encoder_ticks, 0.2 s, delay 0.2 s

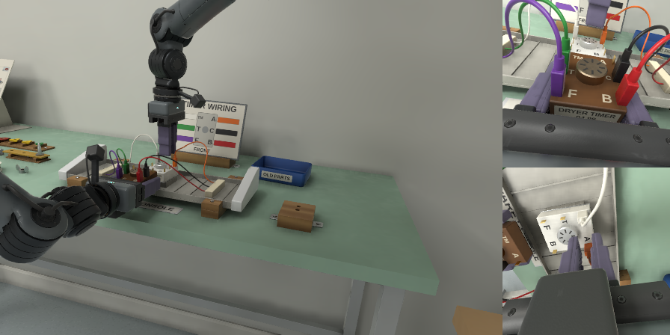R joints 70 3 -102 52 -68 -8 62, 532 -35 79, 0 0 -100, 98 -22 0, 16. L joints 11 6 -91 53 71 -3 -136, 421 -5 30, 97 -22 -7, -22 -97 0, 62. Torso joints 623. Base. Camera -301 -258 309, 95 1 -30, 3 -100 7
2849,2080,892,2642,1273,1957,2758,16,2176,2112,1010,2649,2857,2014,502,62,623,0,0,2048

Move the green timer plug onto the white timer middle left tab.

2840,2133,912,2856,1240,1849,2905,16,2177,2114,1009,2653,2857,2013,501,52,623,0,0,2048
